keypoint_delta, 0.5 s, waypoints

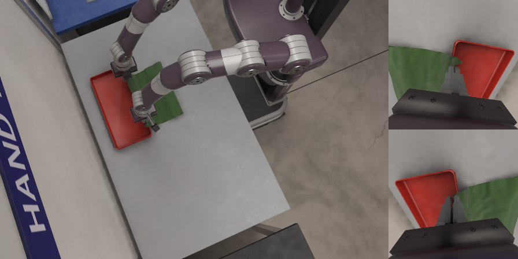R -306 1408 544, -12 99 -5, 92 13 38, 8. L -221 1406 361, -11 99 -4, -92 -12 -38, 2. Base. Camera 1462, -1 98 22, 100 1 0

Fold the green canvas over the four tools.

R525513511523505508531499512 L518514508529505511521500507 B500500500
